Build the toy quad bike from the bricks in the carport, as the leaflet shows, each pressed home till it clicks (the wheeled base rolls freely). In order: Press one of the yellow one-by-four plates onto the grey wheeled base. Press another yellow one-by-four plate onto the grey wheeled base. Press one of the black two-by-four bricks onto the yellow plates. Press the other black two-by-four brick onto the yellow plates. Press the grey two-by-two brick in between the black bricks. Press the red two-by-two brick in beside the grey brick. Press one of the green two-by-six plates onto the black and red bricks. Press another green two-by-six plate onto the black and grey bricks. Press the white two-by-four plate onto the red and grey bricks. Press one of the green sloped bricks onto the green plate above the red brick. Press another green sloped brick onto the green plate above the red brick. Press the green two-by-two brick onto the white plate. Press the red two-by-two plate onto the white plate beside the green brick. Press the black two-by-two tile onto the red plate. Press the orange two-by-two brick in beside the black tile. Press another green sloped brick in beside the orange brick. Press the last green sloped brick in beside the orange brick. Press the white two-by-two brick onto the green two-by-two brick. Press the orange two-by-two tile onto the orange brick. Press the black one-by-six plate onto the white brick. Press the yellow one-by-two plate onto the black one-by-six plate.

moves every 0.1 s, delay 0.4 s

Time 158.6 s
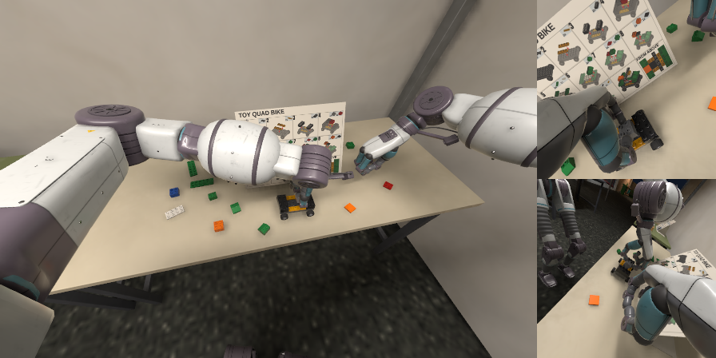C552 R591620356500600500401500484000t524551631i533563633m509556582e660543265 L531638338501598481513481403013t524466633i526420635m509444578e420564334 E506551

Rm500499504 L501500500
Rt501506497i500494497m500499505 L502500500
Rt502511494i501489494m500500502 L502502500
Rt502511494i501489494m500501498 L501505500
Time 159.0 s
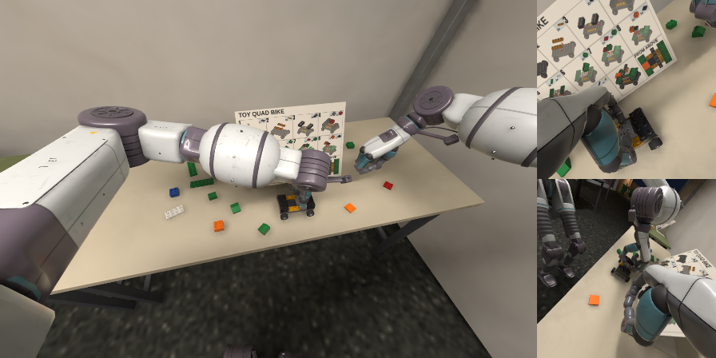C552 R591620356500600500401500484000t523549632i530567635m509555579e659542265 L531641337501598481513481403013t524466633i526420635m509444578e420565333 E506551

Rt501506497i499495497m500500496 L500505501
Rt500501500i496501501m500500496
Rt500497501i495505502m500500497 L499502502
Rm500501500 L500502502
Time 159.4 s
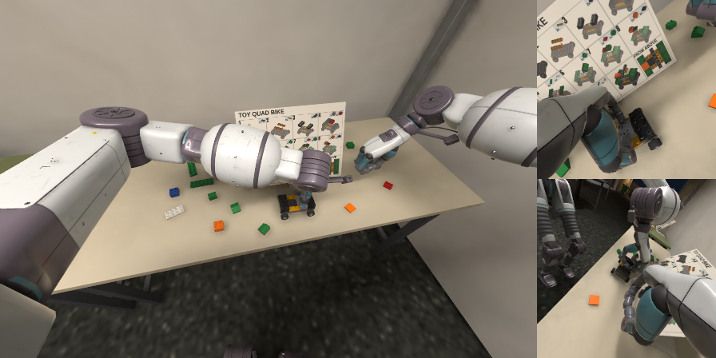C552 R591620356500600500401500484000t523551631i532564633m509555583e659542265 L532641338501598481513481403013t524466633i526420635m509444578e421566333 E506551

Rm500500503 L500501502
Rt501503499i501497498m500500505
Rt502509496i502491495 L500501500
Rt502512494i501488493m500500501 L500501498
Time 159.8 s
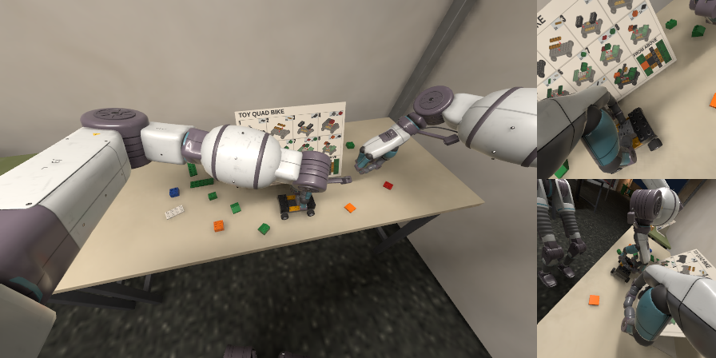C552 R591620356500600500401500484000t523549632i529566635m509555578e659542265 L532642338501598481513481403013t524466633i526420635m509444578e421566333 E506551

Rt501508496i500492496m500500496
Rt501503499i499498499m500500496 L500501500
Rt500498501i498502501m500500497 L500501500502500501500
Rt500497501i498503501m500501499 L500501499506500501500
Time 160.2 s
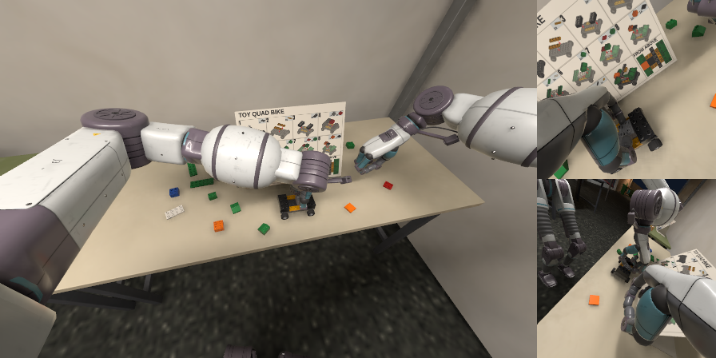C552 R591620356500600500401500484000t524551631i531564633m509555583e659543265 L532642338501598481513481403013t524466633i526420635m509444578e421566333 E506551

Rm500500502 L500501498508500501500
Rm500499504 L501501497508500501500
Rt501506497i500494497m500499504 L501501497508500501500
Rt502511494i501489494m500500502 L501501497507500501500e507498502
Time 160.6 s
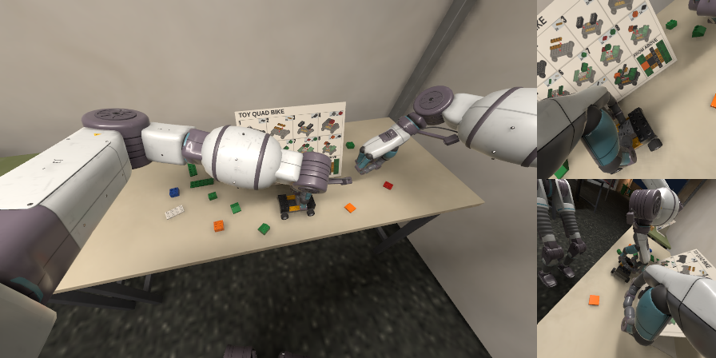C552 R591620356500600500401500484000t523550632i530566634m509555579e660543265 L532642338500599483513483402013t524466633i526420635m509444578e421566333 E506551

Rt502512494m500501498 L500501498505500501500
Rt501506498i500495498m500500496 L500502499
Rt501501500i499500500m500500496 L500503500
Rt500497501i498503501m500500497 L500505500
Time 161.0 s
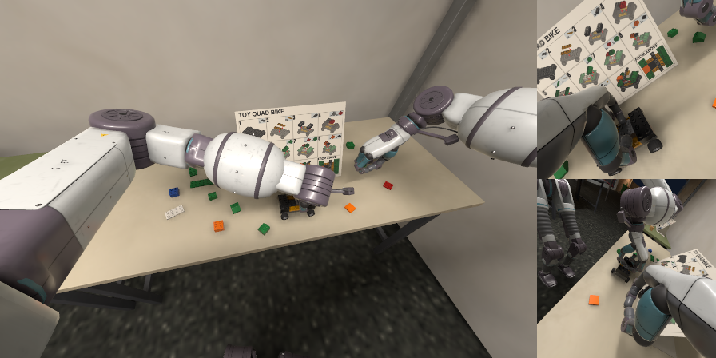C552 R591620356500600500401500484000t523550631i529565634m509555583e659542265 L532643338499600495513495401013t524466633i526420635m509444578e423567334 E506551

Rm500501500 L500506500
Rm500500503
Rt501502499i501497499m500499505 L500504500
Rt502508496i502492496m500499504 L499502500
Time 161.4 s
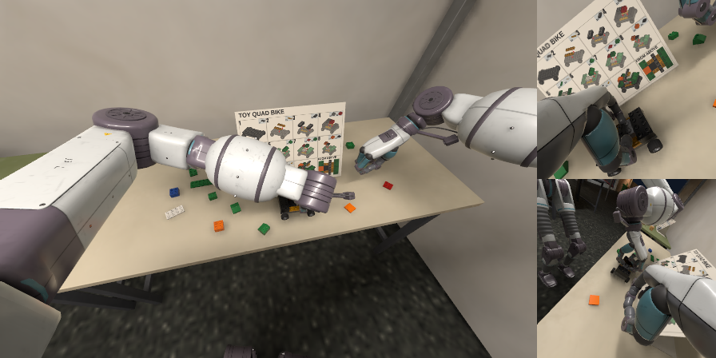C552 R591620356500600500401500484000t523550631i530565634m509555579e659543265 L532643338499600498513498401013t524466633i526420635m509444578e425567334 E506551

Rt502512494i502489494m500500501
Rt501508496i500493496m500500496
Rt501503499i497499499m500500496 L500502500
Rt500498501i495504502m500500497
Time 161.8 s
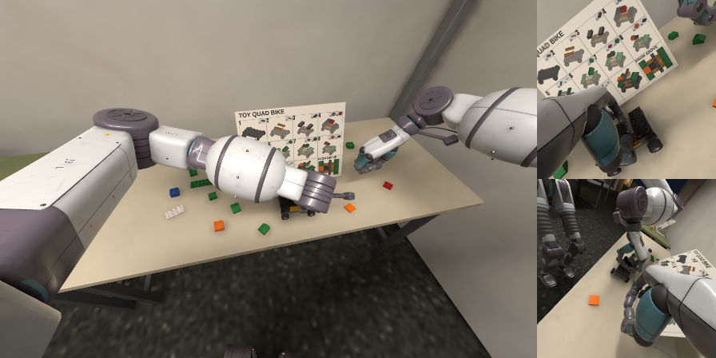C552 R591620356500600500401500484000t523549631i530566634m509555582e659543265 L532643338499600498513499401013t524466633i526420635m509444578e425567334 E506551

Rt500497501i497504502m500501499
Rt500497501i499502501m500501502 L500501500
Rt501499500m500500504 L500499500
Rt502506498i501494497m500499505 L500498500500500500500
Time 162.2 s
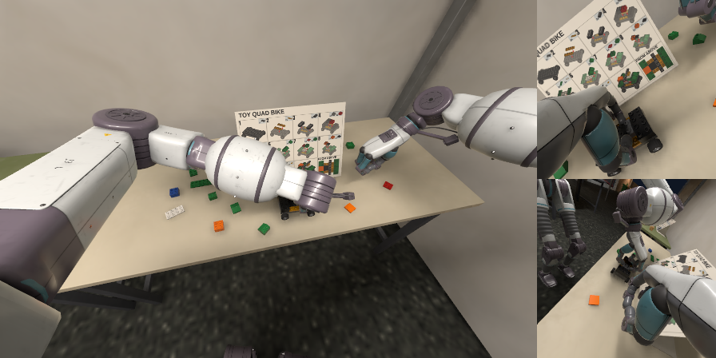C552 R591620356500600500401500484000t523551631i531565634m509555579e659543265 L532643338499600498513498401013t524466633i526420635m509444578e425567334 E506551

Rt502511495i501489494m500500502 L500497500
R500500500t502511495i501489494m500501498 L500497500
Rt501505497i500495497m500500496
Rt500501500i497500500m500500496
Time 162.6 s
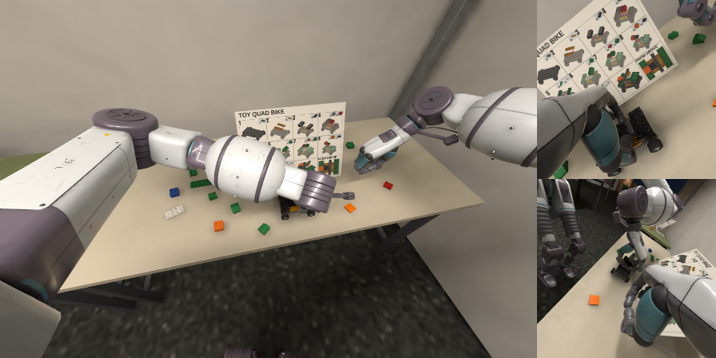C552 R591620356500600500401500484000t523548632i529567635m509555582e659543265 L532643338499600498513498401013t524466633i526420635m509444578e425567334 E506551

Rt499497501i495504502m500500497
Ri498503501m500501500
Rt500498500m500500503 L500499500496500500500
Rt501502498i501497498m500499505 L499498501491500500500
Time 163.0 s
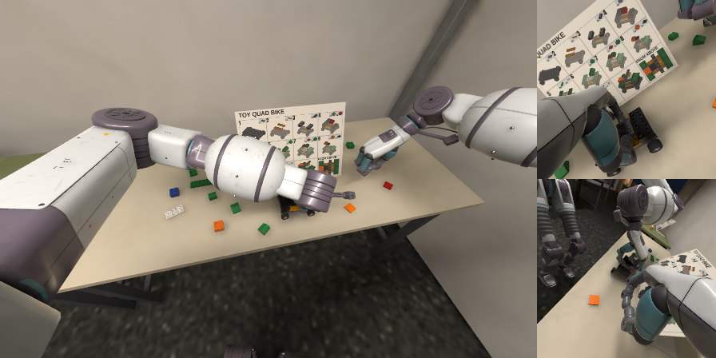C552 R591620356500600500401500484000t524551631i533564634m509555580e659543265 L532642338499600498513498401013t524466633i526420635m509444578e425567334 E506551

Rt502508496i501492495 L498498501488499500500e493496500
Rt502512494i501488493m499500500 L497498501488499500500
Rt501508497i500493496m500500496 L499498501491500500500
Rt501503499i499498499
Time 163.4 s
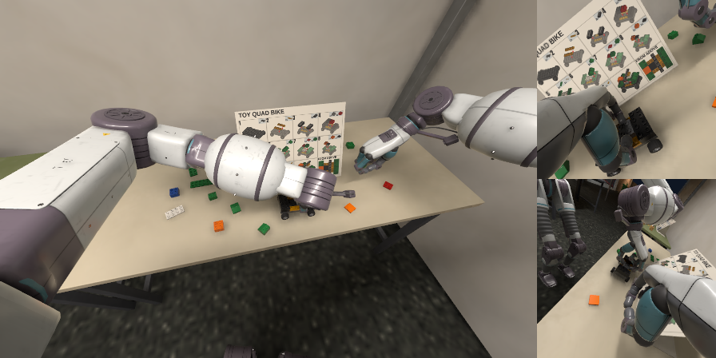C552 R591620356500600500401500484000t523548632i529567635m509555581e659543265 L532642337499600495513495401013t524466633i526420635m509444578e424567334 E506551

Rt500498501i497502501m501500497 L501500500
Rt500497501i498503501m500501499 L502500500
Ri499502501m500501502 L502502500
Rt500499500i500501500m500500504 L501505500
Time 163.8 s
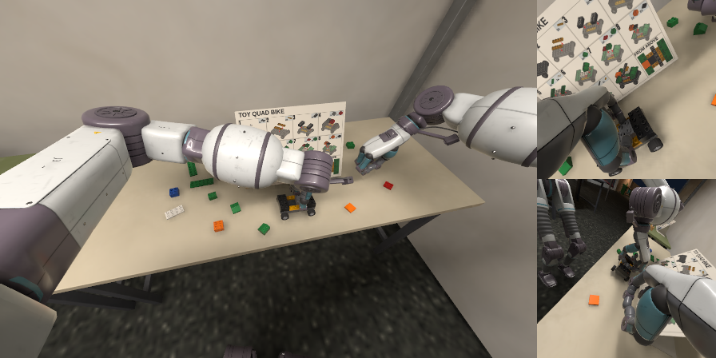C552 R591619356500600500401500484000t523551631i531564633m509555580e660542265 L531641337498598481514481403013t525466633i526420635m509444578e422565334 E506551

Rt501506497i501494497m500499505 L500506500
Rt503511495i502489494m500500502 L500505502
Rt502511495i501489494m500500498 L499504503
Rt501505498i499495498m500500496 L499504504
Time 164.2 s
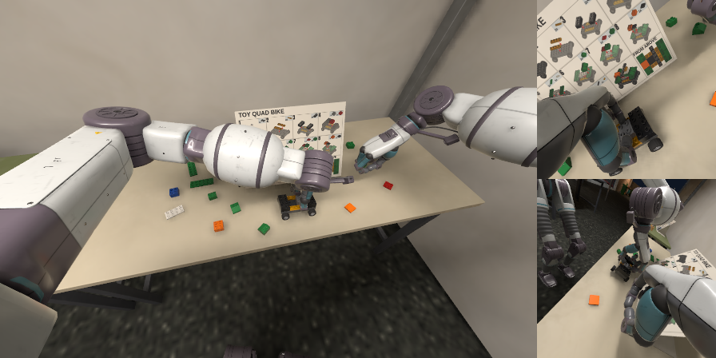C552 R591619356500600500401500484000t523548632i529567635m509555580e659542265 L532641337499598481513481403013t525466633i526420635m509444578e422566334 E506551

Rt500501500i495501501m500500496
Rt500497501i495504502m500500497
Ri498503501m500501500 L499504502
Rm500500503 L499504500499499501500
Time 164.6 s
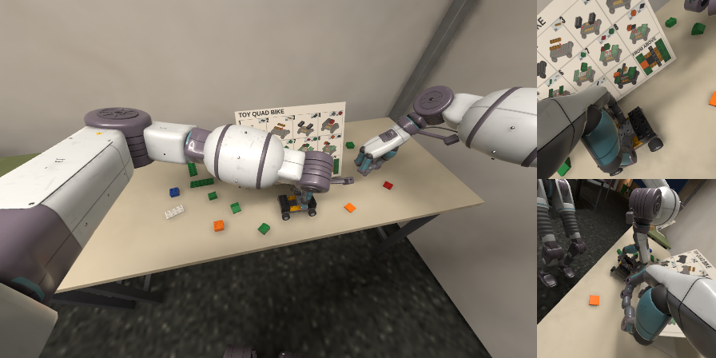C552 R591619356500600500401500484000t523551631i534562633m509555582e659543265 L532642338499598481513481403014t525466633i526420635m509444578e422566334 E506551

Rt501503499i501497498m500500505 L499504501
Rt502508496i501492495 L500504502
Rt502512494i501489493m499500500 L499504502502500500500
Rt502508496i501493496m500500496 L499504501506500501500
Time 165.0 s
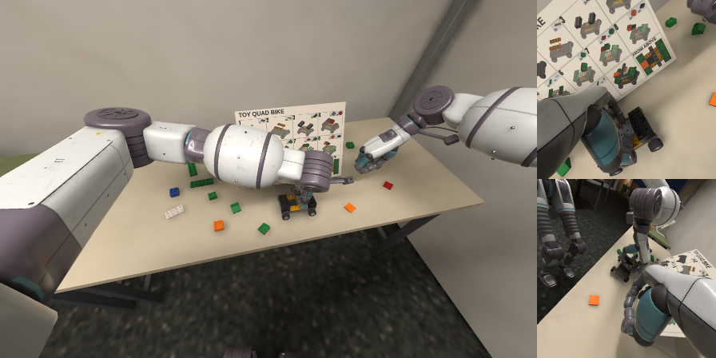C552 R591619356500600500401500484000t523549632i529567635m509555579e660543265 L532642338499598481513481403014t525466633i526420635m509444578e422566334 E506551

Rt501502499i499498499 L499504500508500501500e506500501
Rt500498501i496503502m500500497 L500504499508500502500e508498502
Rt500497501i497503502m500501499 L500503499508499501500e508499502
Rm500500502 L500503499507499501500
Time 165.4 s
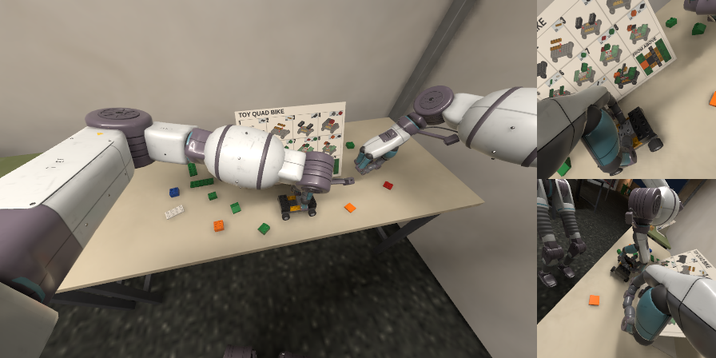C552 R591619356500600500401500484000t523551631i533564633m509555582e659543265 L532642338498599483513483402014t525466633i526420635m509444578e423566334 E506551

Rm500499504 L500502499505500501500
Rt501506498i501494497m500499505 L500503499
Rt502511495i502489494m500500502 L500504500
Rt502511494i501490493m500501498 L500506500
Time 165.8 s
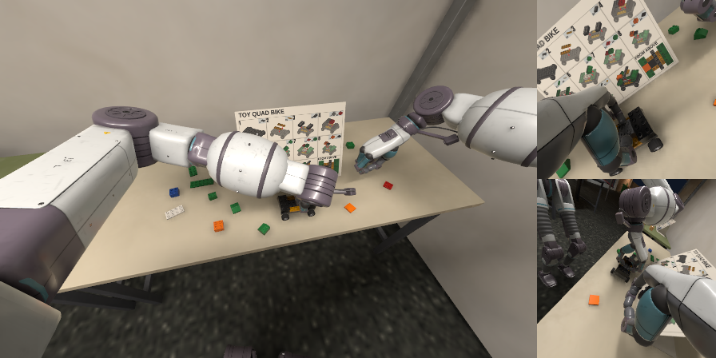C552 R591620356500600500401500484000t523549632i530567635m509556579e659542265 L532643337497600494514495401013t525466633i526420635m509444578e425566334 E506551

Rt501505497i498496497m500500496 L499507500
Rt500500499i494502501m500500496 L499507500
Rt500497501i495504502m500500497 L499506500
Rt500497501m500501500 L499504500
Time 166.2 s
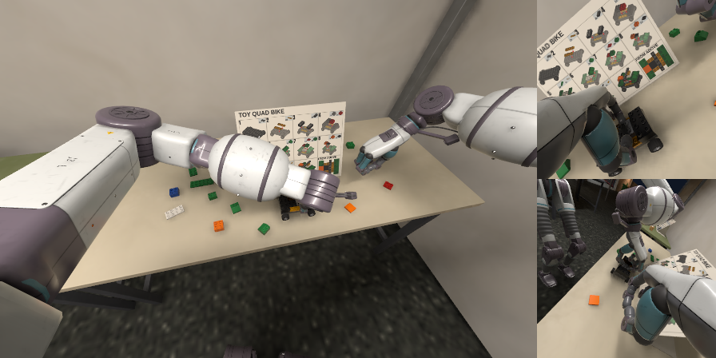C552 R591619356500600500401500484000t524551631i534563633m509555583e660542265 L532643337496600498514498401013t525466633i526420635m509444578e427566335 E506551

Rm500500503 L499503500
Rt501503499i501497498m500499505
Rt502509496i502492495m500499504
Rt502512494i502489493m500501500
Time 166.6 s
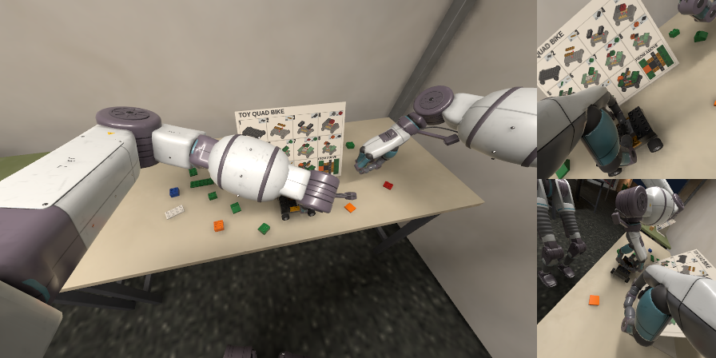C552 R591619356500600500401500484000t523549631i529566635m509555578e660543265 L532643338496600498514499401013t525466633i526420635m509444578e427567335 E506551

Rt501508496i500493496m500500496
Rt500502499i496499500m500500496 L500502500
Rt500497501i495504502m500500497 L500499500
Rt500497501i497503502m500501499 L500498500
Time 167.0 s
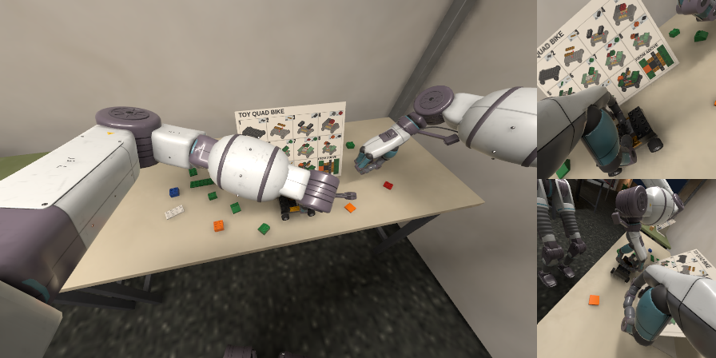C552 R591619356500600500401500484000t523551631i532564633m509554583e659542265 L532643337496600498514498401013t525466633i526420635m509444578e427567335 E506551

Ri499502501m500500502 L500496500
Rt501499500m500500504
Rt502505498i501495497m500499505
Rt503511495i502489494m500500502
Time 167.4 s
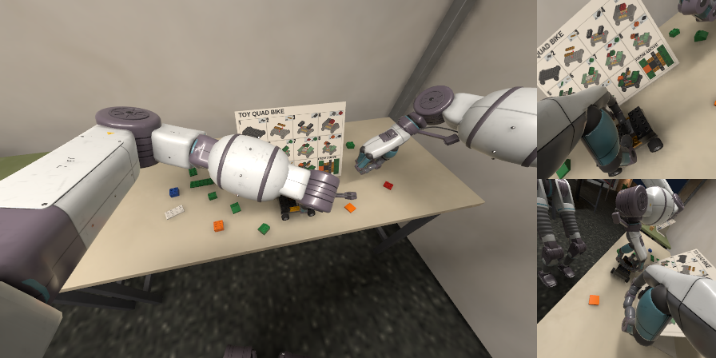C552 R591619356500600500401500484000t522550631i530566634m509555579e659542265 L532643337496600498514498401013t525466633i526420635m509444578e427566334 E506551

Rt502511495i501489494m500500498
Rt501505498i498495498m500500496
Rt501500500i495502501m500500496 L500501500
Rt500497501i495505502m500500497 L500502500
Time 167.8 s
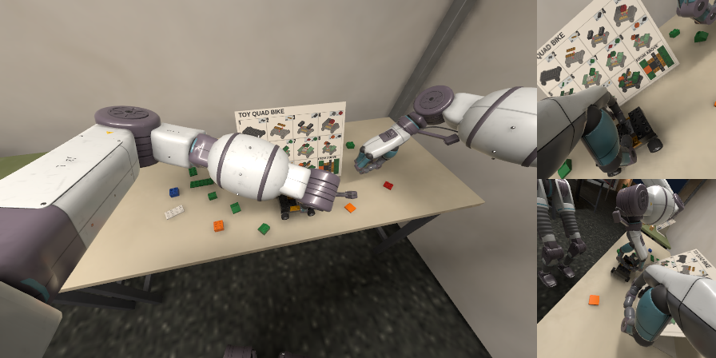C552 R591619356500600500401500484000t523550631i530565634m509555583e659542265 L532642337496600497514498401013t525466633i526420635m509444578e426566335 E506551

Rm500501500 L500503500
Rm500500503 L501503500
Rt501503499i501497498m500500505
Rt502508496i502491495 L500501500
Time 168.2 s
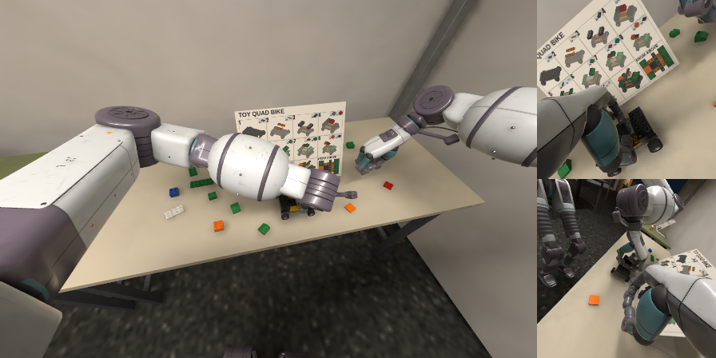C552 R591619356500600500401500484000t523550631i531565634m509555579e659542265 L532642337496600497514498401013t525466633i526420635m509444578e427566335 E506551

Rt503512494i502489493m500500501
Rt502508496i500493496m500500496
Rt501502499i496499500m500500496
Rt500497501i495504502m500500497 Lt501492497i502509496
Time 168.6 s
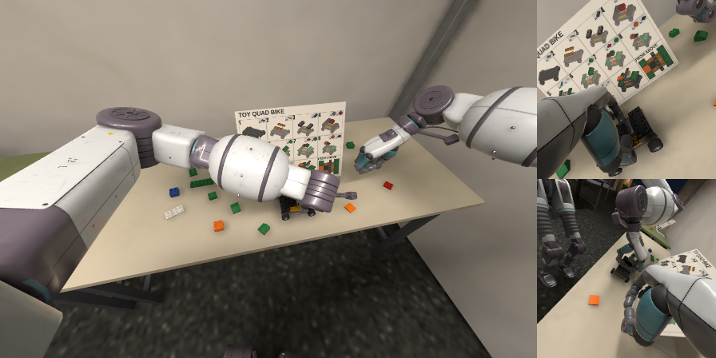C552 R591619356500600500401500484000t523550631i530566634m509555582e659542265 L532643337496600498514498401013t525466633i526420635m509444578e427567335 E506551

Rt500497501i497503502m500501498 L500500500t500499500i500502500
Rm500500502 Lt500501500i500499500
Rt501500500i499500500m500500504
Rt501506497i501494496m500499505 L501499500t500501500i500499500
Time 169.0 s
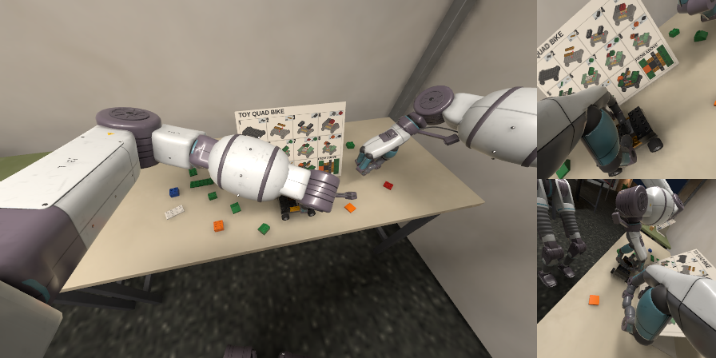C552 R591619356500600500401500484000t523551631i532564634m509555580e659542265 L532643337496600498514498401013t525466633i526420635m509444578e427567334 E506551

Rt502511494i502490493m500500502 L501496500t500501500i500499500
Ri502491494m500501498 L500492501t500505501i499496499e500492502
Rt501504498i498497498m500500496 L500490501501500500500t500506500i499493499m500501506
Rt500499501i495503502m500500497 L500490502502500500500t500503500i500495500m500502509
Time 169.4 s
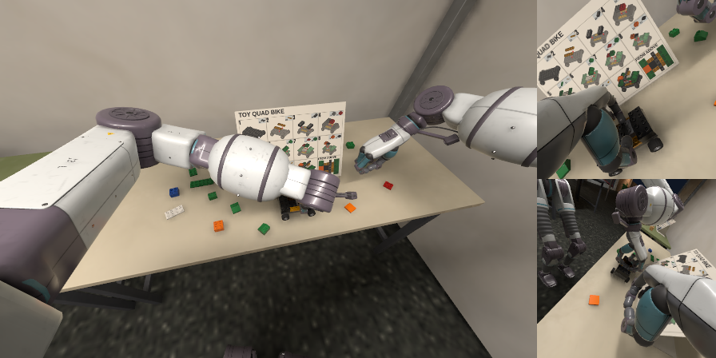C552 R591619356500600500401500484000t523549632i530566635m509555582e659542265 L532643337496600498514498401016t525467633i526418635m509444578e427567334 E506551

Rt499496502i495505503m500500497 L500493503503500500500t500500499i500498500m500502509
Rm500501500 L499495507505500500500m500500508
Rt500498501m500500503 L499497508507500499500m500499506
Rt501503499i500496498m500499505 L499497509508501499500
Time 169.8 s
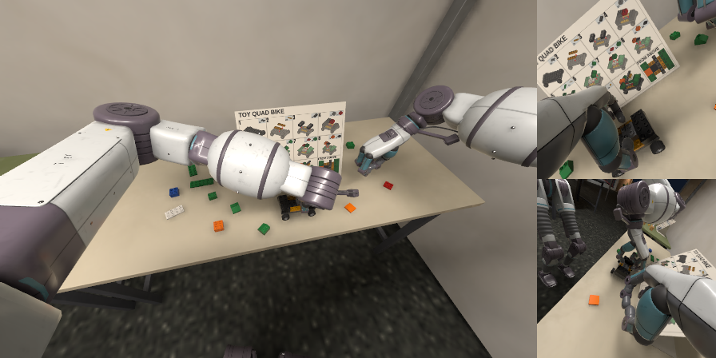C552 R591619356500600500401500484000t523552630i533564633m509555580e659542265 L532640338496600498514499401023t524473634i525412635m509445582e427564335 E506551

Rt502509496i501491495 L499497509508501500500
Rt503512494i501488493m500500499 L499497509507500500500
Rt502508496i501493496m500500496 L500498507506500499500e502496501
Rt501502499i498498499 L499499506505500499500
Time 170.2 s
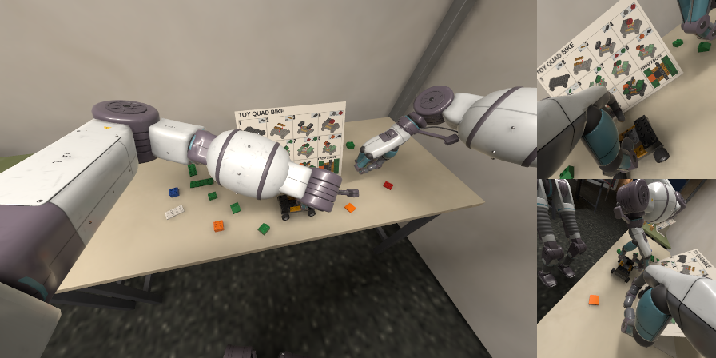C552 R591619356500600500401500484000t522548632i530567635m509555581e659542265 L532638341497600506514506401022t524472633i525412635m509446592e427563335 E506551

Rt500498501i496503502m500500497
Rt500497501i497503502m500501499 L500500501501500500500
Rm500500502
Rt501500499i500500499m500500505
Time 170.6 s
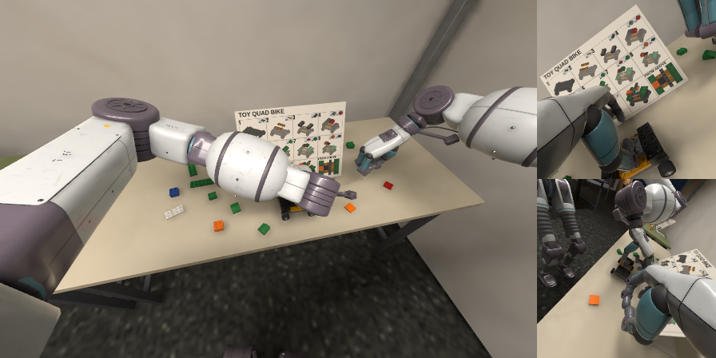C552 R591619356500600500401500484000t523551631i533563633m509555580e659542265 L532637344498599515513516402023t524472633i525412635m509446592e427562336 E506551

Rt501506497i501495496 L500501500
Rt502511494i502490493m500500501 L500504500
Ri501491495m500501497 L500507500
Rt501504498i498497498m500500496 L500508500
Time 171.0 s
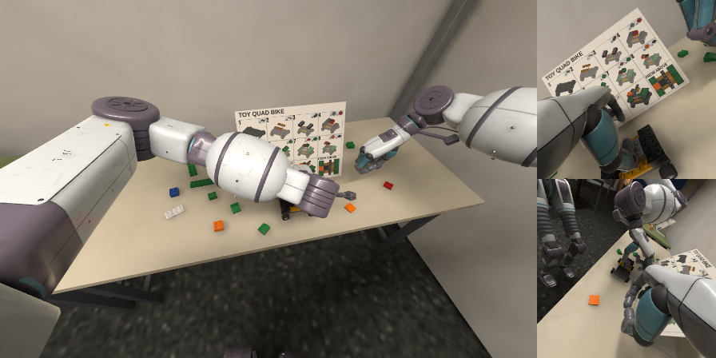C552 R591619356500600500401500484000t523549632i530566635m509555580e659542265 L532636345498599517513517402023t524472633i525412635m509446592e427562336 E506551

Rt500499501i495503502m500500497 L500507500
Rt500496502i496505503m500501497 L500507500
Rm500500501 L499509501
Rm500499503 L499511501t500501502
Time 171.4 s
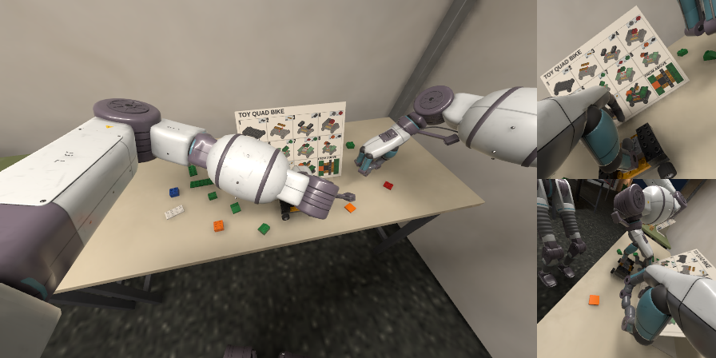C552 R591619356500600500401500484000t523552630i535562632m509556581e659542265 L532638345498599517513517402023t524472633i525412635m509446592e427563336 E506551

Rt501503499i500496498m500499505 L499513501501500501500t500502502
Rt502509496i501490495 L499514501t500503503e503504500
Rt502513494i500488493m500501500 L498516502e503504500
Rt502508496i500493496m500500496 Lt501504504
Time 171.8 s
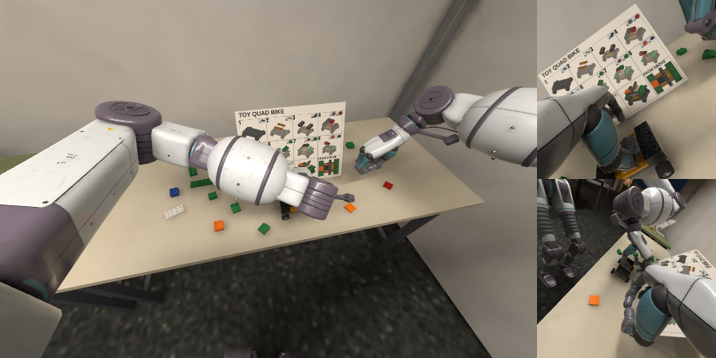C552 R591619356500600500401500484000t523548632i530567635m509556579e660543265 L532640345498599516513517402021t524470631i525412635m509446592e427564336 E506551

Rt501503499i498498499 Lt501505505
Rt500498501i497503501m500500497 Lt501506505
Rt500497501m500501499 L498514502t502506506
Rm500500502 L498511502t502507506
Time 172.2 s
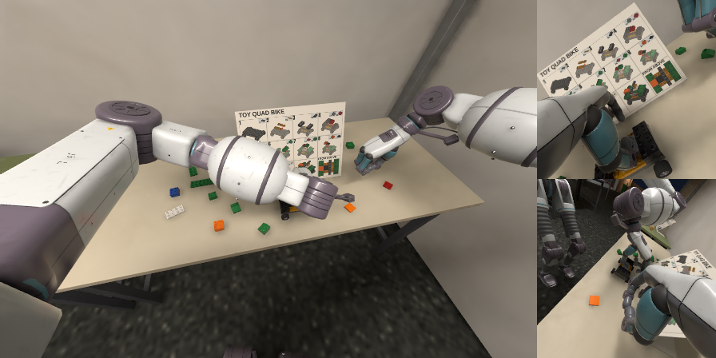C552 R591619356500600500401500484000t523551631i532563633m509555582e660543266 L532640345499599515513516402020t523469630i525412635m509446592e428564336 E506551

Rt501500500m500499505 L498509502t502507506
Rt501506497i501494497 L498506502t501508506
Rt502511494i502490494m500500501 L499504501
Rm500501497 L499503501
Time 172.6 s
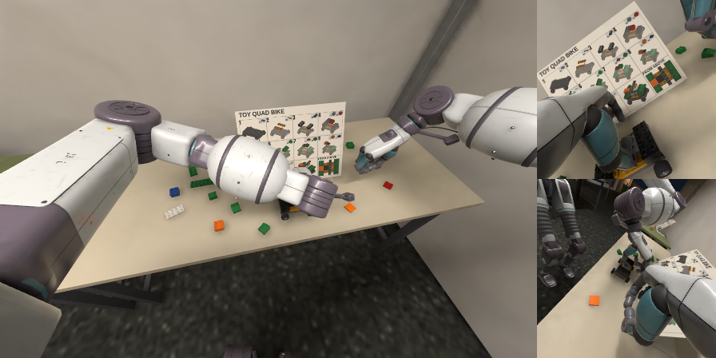C552 R591619356500600500401500484000t523549632i529567635m509556579e660543265 L532640345499599515513515402020t524469631i525412635m509446592e427564336 E506551

Rt501504498i499496498m500500496 L499502500t500507504
Rt500499500i496502501m500500497 Lt500507503
Rt500496501i496504502m500501497
Ri498503501m500501501
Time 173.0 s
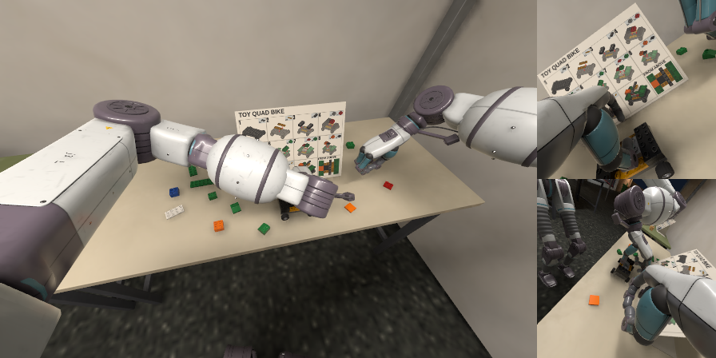C552 R591619356500600500401500484000t523551631i533563633m509555583e660542265 L532639345498599516513516402022t525471634i525412635m509446592e427563336 E506551

Rm500500504 Lt499505501
Rt501504498i501496498m500499505 L500503499t499507501i499498500
Rt502510496i502491495 L500500500t499507500
Rt502512495i501489494m500500499 L500495500500500500500t499507500
